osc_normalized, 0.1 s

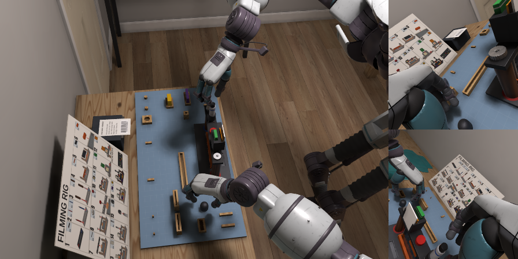R 645 -70 246, 5 3 -100, 84 54 6, 28, tips 21 33 153, 34 81 154, 9 82 154. L 707 219 76, 5 -3 -100, -86 51 -6, 45, tips 21 -25 153, 33 -91 155, 9 -91 154. Base. Camera 828 759 1167, -9 -60 -79, -99 13 1

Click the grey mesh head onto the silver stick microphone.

[0.014, -0.139, -0.027, 0.009, -0.020, 0.109, 0.52, 0.000, 0.000, 0.000, 0.000, 0.000, 0.000, 0.000, 0.000, 0.000, -0.001, 0.000, -0.003, 0.000, 0.000, 0.000, 0.23, 0.000, 0.000, 0.000, 0.000, 0.000, 0.000, 0.000, 0.000, 0.000, 0.000, 0.000, 0.000]
